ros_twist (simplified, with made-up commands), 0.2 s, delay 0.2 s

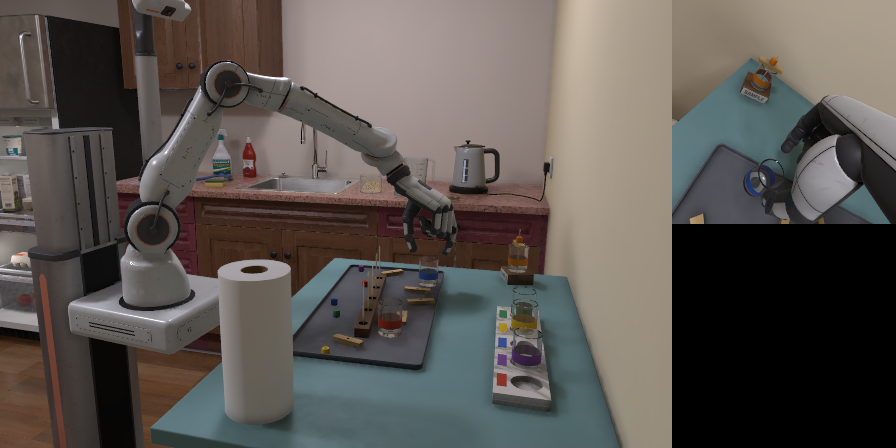R 602 417 106, 0 0 -100, 100 8 0, 40, tips 21 24 176, 21 109 178, 9 62 105, -14 57 94, -30 56 85. Base. Camera 938 -971 486, -39 89 -22, 92 40 0

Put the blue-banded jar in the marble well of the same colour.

twist: {linear: {x: 0.000, y: 0.002, z: -0.048}, angular: {x: 0.00, y: 0.00, z: 0.00}}
gripper: {position: 0.033}
thumb: {thumb_x: 0.000, thumb_y: 0.026, thumb_z: 0.000}
index: {index_x: 0.000, index_y: -0.025, index_z: 0.000}
middle: {middle_x: 0.000, middle_y: 0.000, middle_z: 0.000}
ring: {ring_x: 0.000, ring_y: 0.000, ring_z: 0.000}
little: {little_x: 0.000, little_y: 0.000, little_z: 0.000}
cmd_vel: {linear: {x: 0.000, y: 0.000}, angular: {z: 0.00}}
